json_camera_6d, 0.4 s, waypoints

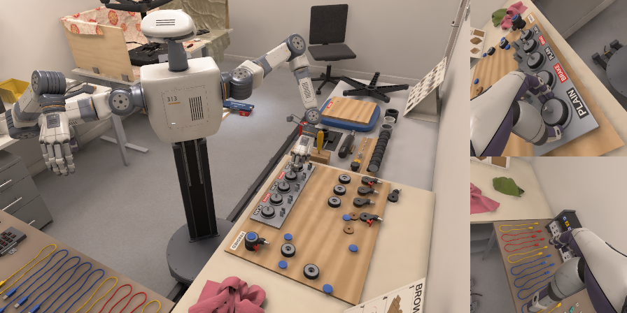R -474 6 972, 5 81 58, 25 55 -80, 96, tips 15 -12 123, 21 106 124, 4 106 125, -13 107 122, -28 104 102. L 283 35 1506, 2 81 59, 49 -52 70, 47, tips 15 -15 125, 24 -77 126, 6 -77 126, -10 -43 56, -22 -42 51. Base. Camera 959, -5 -81 -58
{"right": {"position": [-0.474, 0.006, 0.972], "rotation": [0.968, -0.186, 0.170, 0.246, 0.552, -0.797], "gripper": 0.096, "thumb": [0.015, -0.012, 0.123], "index": [0.021, 0.106, 0.124], "middle": [0.004, 0.106, 0.125], "ring": [-0.013, 0.107, 0.122], "little": [-0.028, 0.104, 0.102]}, "left": {"position": [0.283, 0.035, 1.506], "rotation": [-0.871, -0.275, 0.406, 0.490, -0.523, 0.697], "gripper": 0.047, "thumb": [0.015, -0.015, 0.125], "index": [0.024, -0.077, 0.126], "middle": [0.006, -0.077, 0.126], "ring": [-0.010, -0.043, 0.056], "little": [-0.022, -0.042, 0.051]}, "base": [0.000, 0.000, 0.000]}

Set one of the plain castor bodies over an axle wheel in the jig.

{"right": {"position": [-0.474, 0.006, 0.973], "rotation": [0.968, -0.185, 0.170, 0.246, 0.552, -0.797], "gripper": 0.096, "thumb": [0.015, -0.012, 0.123], "index": [0.021, 0.106, 0.124], "middle": [0.004, 0.106, 0.125], "ring": [-0.013, 0.107, 0.122], "little": [-0.028, 0.104, 0.102]}, "left": {"position": [0.283, 0.034, 1.506], "rotation": [-0.871, -0.275, 0.406, 0.490, -0.524, 0.697], "gripper": 0.057, "thumb": [0.015, -0.011, 0.125], "index": [0.024, -0.082, 0.126], "middle": [0.006, -0.083, 0.126], "ring": [-0.010, -0.041, 0.061], "little": [-0.021, -0.040, 0.057]}, "base": [0.000, 0.000, 0.000]}
